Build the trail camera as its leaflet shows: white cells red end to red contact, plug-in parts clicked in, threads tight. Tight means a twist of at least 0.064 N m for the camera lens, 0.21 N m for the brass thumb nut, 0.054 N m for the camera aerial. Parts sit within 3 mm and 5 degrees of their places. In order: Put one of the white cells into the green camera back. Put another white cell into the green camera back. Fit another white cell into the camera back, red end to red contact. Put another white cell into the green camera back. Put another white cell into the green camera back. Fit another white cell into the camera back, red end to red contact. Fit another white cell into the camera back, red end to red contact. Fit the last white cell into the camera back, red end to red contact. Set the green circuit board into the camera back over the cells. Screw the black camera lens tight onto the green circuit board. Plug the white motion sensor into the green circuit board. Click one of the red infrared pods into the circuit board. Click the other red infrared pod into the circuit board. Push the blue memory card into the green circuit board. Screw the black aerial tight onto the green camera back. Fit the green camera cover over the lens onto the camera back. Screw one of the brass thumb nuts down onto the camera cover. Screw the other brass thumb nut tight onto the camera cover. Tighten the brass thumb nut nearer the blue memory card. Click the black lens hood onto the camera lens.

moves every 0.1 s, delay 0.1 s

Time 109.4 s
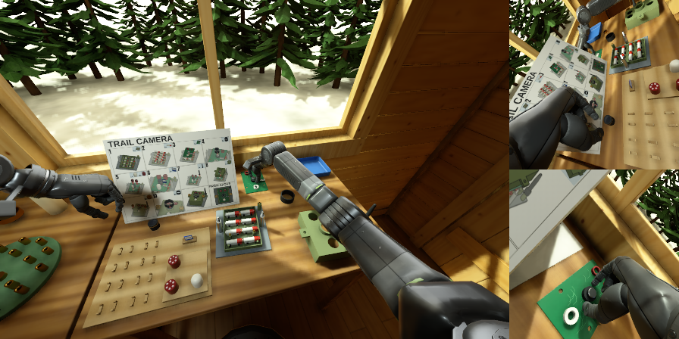C541 R501641399500600500446500584018t515524624i515570626m506543575r490540567l479539560e559600315 L406601324500600500426500433006t514469624i516438625m506457574r490460566l479461560e364557235

Ri500494500
Rt500499500i500494500
Rt501506498i501493498m500500499r500500499l500500499
Rt501514496i502488496m500500497r500500497l500500497
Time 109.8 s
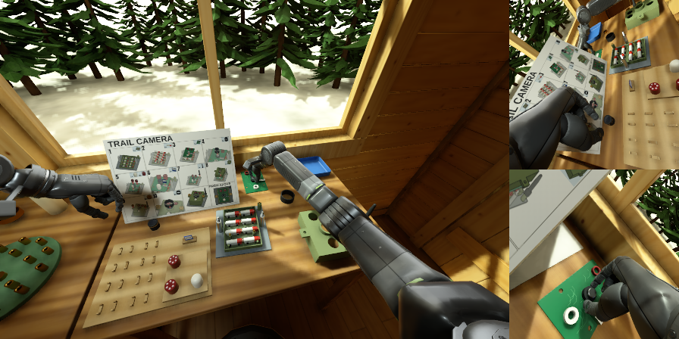C541 R501641399500600500446500584014t515526625i515565626m506543575r490540567l479539560e559600315 L406601324500600500426500433006t514469624i516438625m506457574r490460566l479461560e364557235

Rt502520494i503485494
Rm500500497r500500497l501500497
Ri502484495m500500497r500500497
Rt501518495m500500497r500500497l501500498
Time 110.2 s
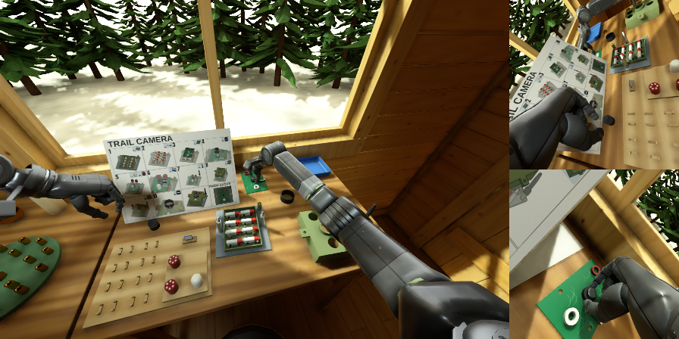C541 R502641399500600499446501584011t515527624i516564625m506544572r490540564l479540557e559600315 L406601324500600500426500433006t514469624i516438625m506457574r490460566l479461560e364557235

R501498499m500500497r500500497l500500498
R501492499
R502485498m500500497r500501497l500500498
R504474491
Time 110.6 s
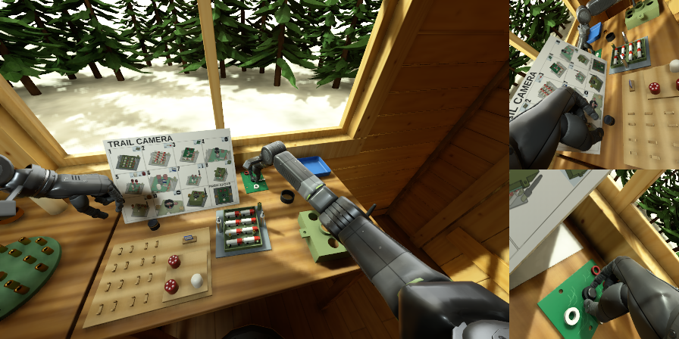C541 R502641399500600499446501584011t515528624i515564625m507544568r490540560l479540554e559600315 L406601324500600500426500433006t514469624i516438625m506457574r490460566l479461560e364557235

R508467482500501500500i503483494m500500497r500501498l500501498
R513464468 L502498499
R516465454500501500500m500501498r499501499
R515469446500502500500e536507486
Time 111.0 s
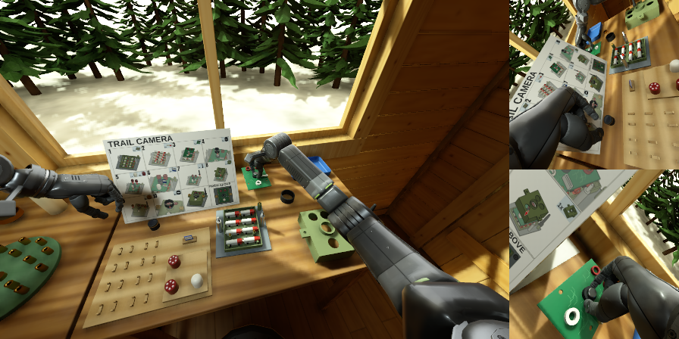C541 R504628392500600500446500584011t514528624i515564625m507544565r490541557l479541552e567600314 L406601323500600500426500433006t514469624i516438625m506457574r490460566l479461560e365557235

R511472443m500501498r500501499l500501499
R502473441499502500500
R493476441499502500500
R482479442499502500500t503517496r499501499
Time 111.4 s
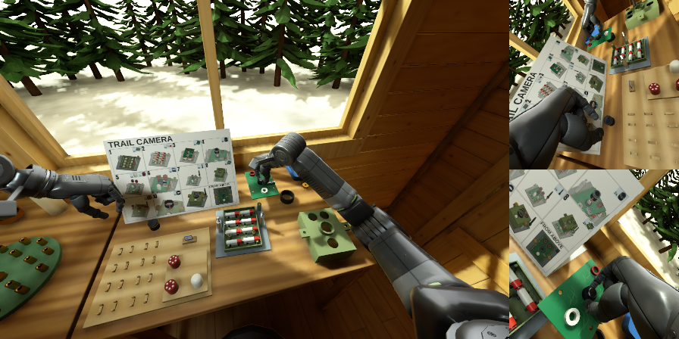C541 R508616369500600501449499586012t514528624i515564625m507545562r490542556l478542551e579603309 L406601324500600500426500433006t514469624i516438625m506457574r490460566l479461560e364557236

R474486445
R467498448499502500500
R466511453
R476528469499501500500
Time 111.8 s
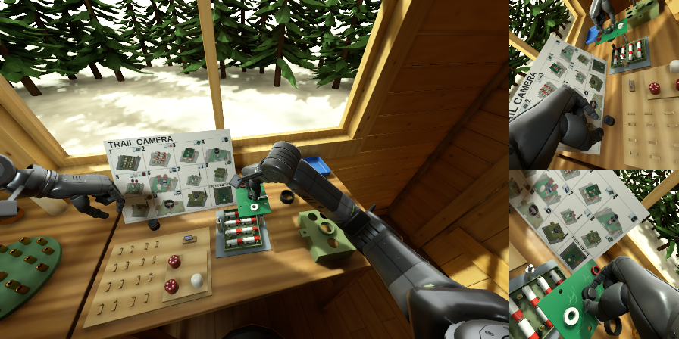C541 R497611346500600501451499587012t515527624i515564625m507545562r489543556l478542551e573606308 L406601324500600500426500433006t514469624i516438625m506457574r490460566l479461560e364557236

R488539484
R497537494
R501527498
R501514499
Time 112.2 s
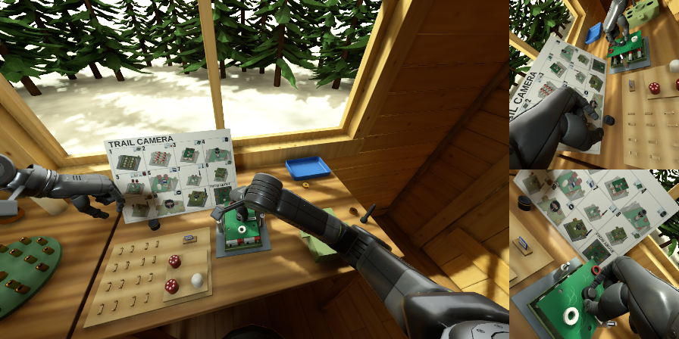C541 R490625337500600500452500588012t515527624i515564625m507545562r489543556l478542551e571614303 L406601324500600500426500433006t514469624i516438625m506457574r490460566l479461560e365557236

R500504499
Rt501518495
hold
hold
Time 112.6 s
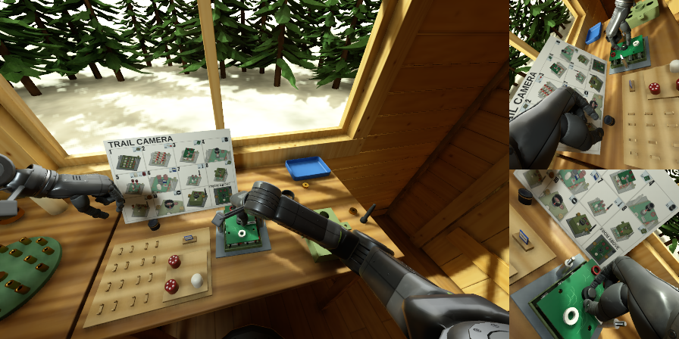C541 R490629337500600500452500588012t515527624i515564625m507545562r489543556l478542551e572616301 L406601324500600500426500433006t514469624i516438625m506457574r490460566l479461560e365557236

R502499501500501500500
R502499501
R502500501500501500500
R502501501
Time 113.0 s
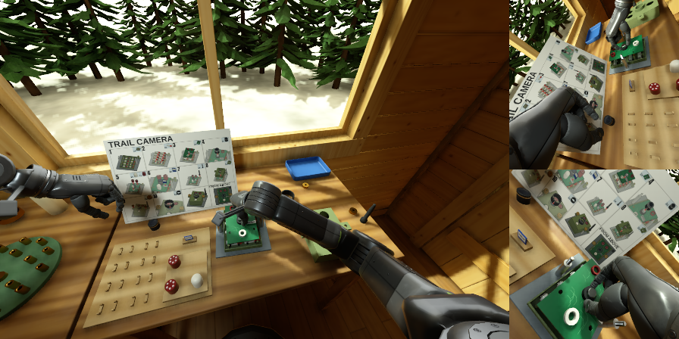C541 R490629338500600500453500588012t515527624i515564625m507545562r489543556l478542551e572616301 L406601324500600500426500433006t514469624i516438625m506457574r490460566l479461560e364557236

R502502501
R501504500
R501505499
R501505499
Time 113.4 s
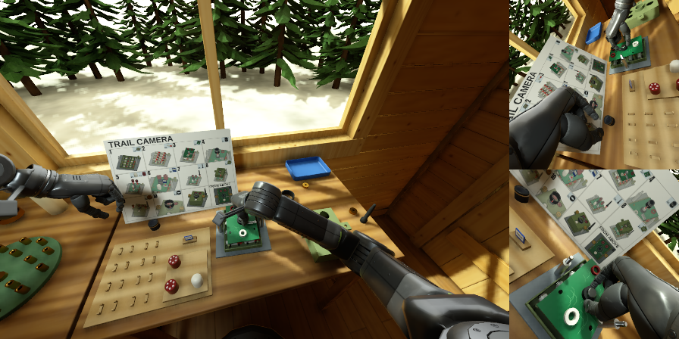C541 R491631338500600500453500588012t515527624i515564625m507545562r489543556l478542551e572616301 L406601324500600500426500433006t514469624i516438625m506457574r490460566l479461560e364557236

R501504500
R501504500
R501504500
R501505500
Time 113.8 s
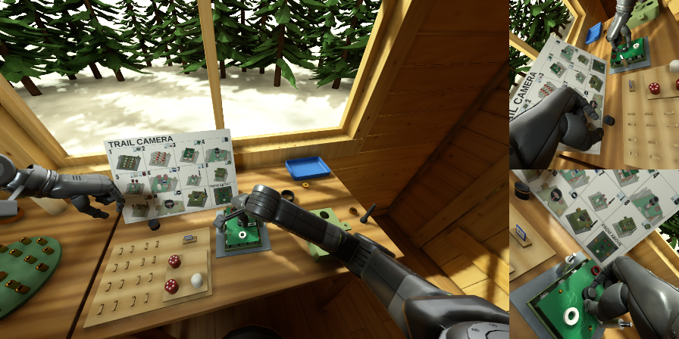C541 R490633338500600500453500588012t515527624i515564625m507545562r489543556l478542551e572617300 L406601324500600500426500433006t514469624i516438625m506457574r490460566l479461560e364557236

hold
R501499500
R501499500
hold
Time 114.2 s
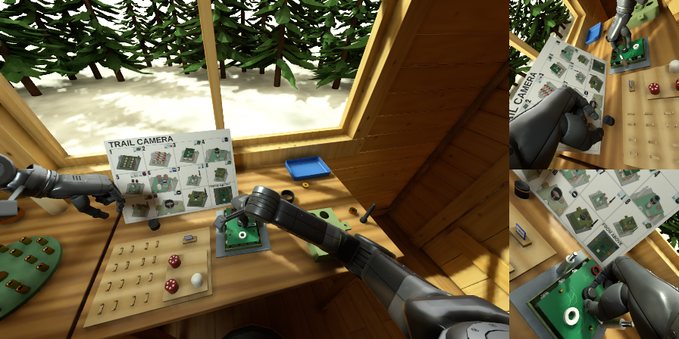C541 R490634338500600500453500588012t515527624i515564625m507545562r489543556l478542551e572617300 L406601324500600500426500433006t514469624i516438625m506457574r490460566l479461560e364557236

hold
hold
hold
Rt501510498i501491498 L502501501500496500500t500506501i499494500
Rt500501500i500499500 L503505503500492500500t500511501i499489500
